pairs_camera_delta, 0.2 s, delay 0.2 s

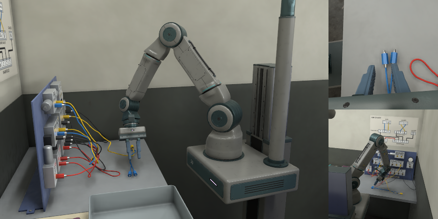R -125 195 1278, 13 95 -27, -97 6 -24, 28. Base. Camera 555, -1 -97 -23

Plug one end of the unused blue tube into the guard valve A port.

position x=+13 y=+41 z=-13 rotation rx=+0.4 ry=+0.1 rz=-0.3 | base forward=+0 left=+0 turn_left=+0.0
